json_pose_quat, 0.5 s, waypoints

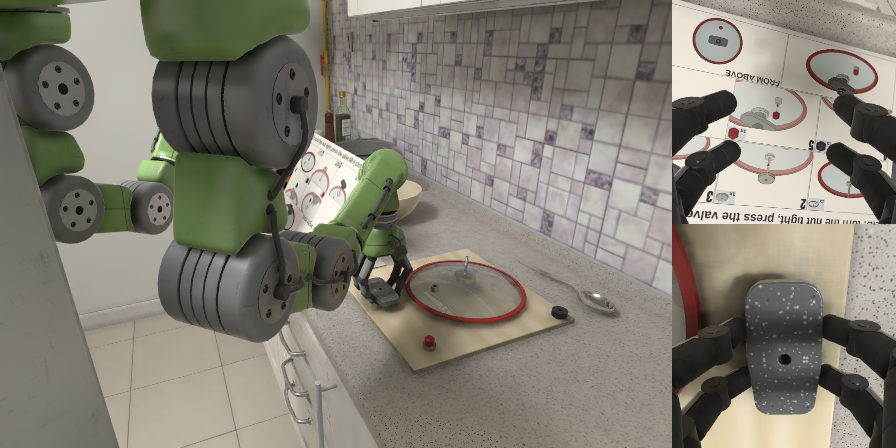R 493 -130 940, 0 0 -100, -82 57 0, 41, tips 19 -28 147, 18 29 147, -18 28 147, -18 -28 147. L 553 243 1133, 44 -18 -88, 36 93 0, 60, tips 18 38 146, 18 -38 146, -18 -38 146, -18 38 146. Base. Camera -212 -498 1429, 76 52 -39, 55 -84 -3
{"right": {"position": [0.493, -0.130, 0.940], "rotation": [0.001, 0.461, -0.887, 0.000], "gripper": 0.041, "thumb": [0.019, -0.028, 0.147], "index": [0.018, 0.029, 0.147], "middle": [-0.018, 0.028, 0.147], "ring": [-0.018, -0.028, 0.147]}, "left": {"position": [0.553, 0.243, 1.133], "rotation": [0.242, 0.180, 0.952, -0.047], "gripper": 0.060, "thumb": [0.018, 0.038, 0.146], "index": [0.018, -0.038, 0.146], "middle": [-0.018, -0.038, 0.146], "ring": [-0.018, 0.038, 0.146]}, "base": [0.000, 0.000, 0.000]}

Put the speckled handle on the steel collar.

{"right": {"position": [0.497, -0.134, 0.967], "gripper": 0.022, "thumb": [0.019, 0.005, 0.131], "index": [0.018, -0.017, 0.122], "middle": [-0.018, -0.018, 0.122], "ring": [-0.018, 0.018, 0.122]}}
